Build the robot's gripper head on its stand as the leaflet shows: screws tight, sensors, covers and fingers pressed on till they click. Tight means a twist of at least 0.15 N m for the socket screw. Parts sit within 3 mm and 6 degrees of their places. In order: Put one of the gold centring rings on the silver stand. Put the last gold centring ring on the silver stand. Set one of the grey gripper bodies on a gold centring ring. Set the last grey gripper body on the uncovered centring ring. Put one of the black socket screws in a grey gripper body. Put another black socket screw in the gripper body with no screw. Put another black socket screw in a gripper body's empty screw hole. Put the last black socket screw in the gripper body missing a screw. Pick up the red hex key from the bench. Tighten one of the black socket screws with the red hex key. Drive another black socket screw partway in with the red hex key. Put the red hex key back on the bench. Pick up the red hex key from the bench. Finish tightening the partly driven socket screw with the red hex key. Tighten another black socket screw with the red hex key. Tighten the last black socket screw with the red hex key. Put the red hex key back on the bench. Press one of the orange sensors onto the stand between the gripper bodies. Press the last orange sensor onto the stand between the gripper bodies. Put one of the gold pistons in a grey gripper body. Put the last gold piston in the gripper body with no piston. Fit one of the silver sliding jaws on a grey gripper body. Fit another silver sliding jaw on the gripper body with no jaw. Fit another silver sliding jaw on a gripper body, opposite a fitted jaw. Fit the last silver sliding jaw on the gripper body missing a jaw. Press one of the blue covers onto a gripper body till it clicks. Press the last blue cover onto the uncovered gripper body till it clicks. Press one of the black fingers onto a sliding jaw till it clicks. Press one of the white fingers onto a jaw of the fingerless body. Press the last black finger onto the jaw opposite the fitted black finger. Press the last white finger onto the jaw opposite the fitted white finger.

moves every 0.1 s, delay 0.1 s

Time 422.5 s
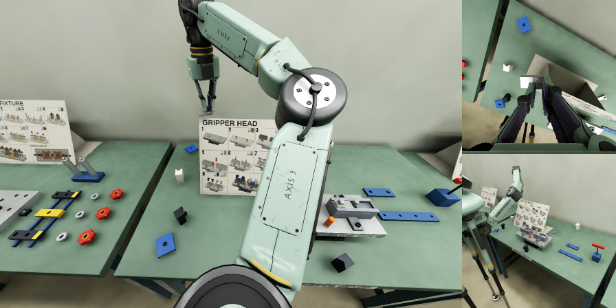C541 R481554373501600501592499539011e530526309 E501541

R542500466498506500500e545510477
R542503466499506500500e543510473
R541507467499507500500
R540512467498507500500
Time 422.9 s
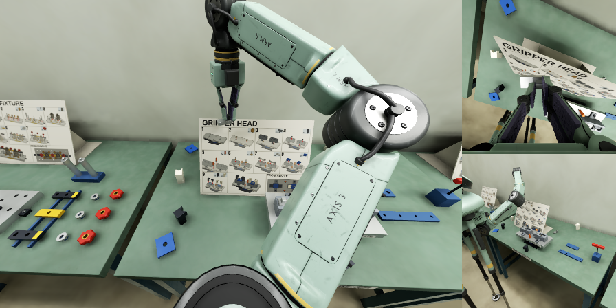C541 R498555358501600501595499530011e551529297 E501541

R539516468498506500500
R540519468499506500500
R540520468499506501500
R539520468499506501500e528510456
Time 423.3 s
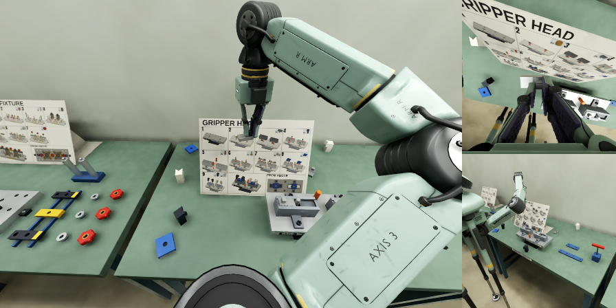C541 R515562344501600500598499521011e566533281 E501541

R539521468499506500500e524510454
R538520469499506500500
R539520469499506500500
R538520469499506500500
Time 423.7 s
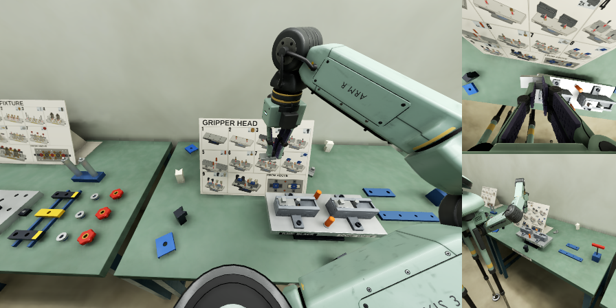C541 R532571330500600499599500512011e577539262 E501541

R538520469499506500500e511512452
R539520468499506500500e506506447
R537519469500505500500e504510450
R533518473500505500500e501509457
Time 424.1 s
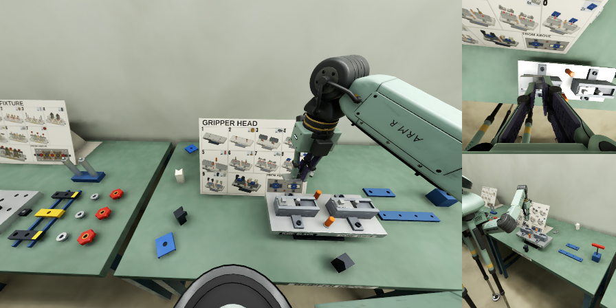C541 R548580317500600499600500503011e583545241 E501541

R528516478499505500500e496500462
R519510485e494495474
R510506491
R504503496500501500500
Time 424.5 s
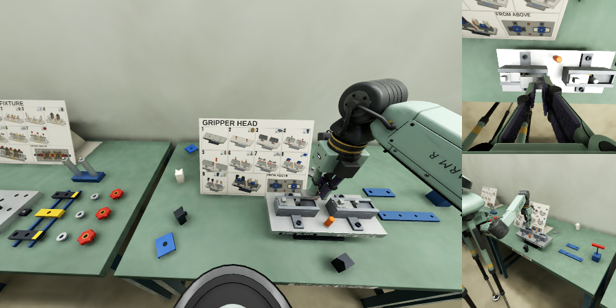C541 R559586308500600498600500498011e582546225 E501541

R502501499500501500500
hold
R500499500
hold
R500502500
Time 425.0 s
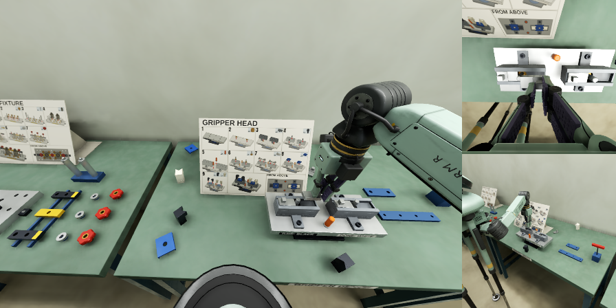C541 R559586308500600498600500497011e582547224 E501541

R499505500499501500500
R499507500
R500507500
R500508500
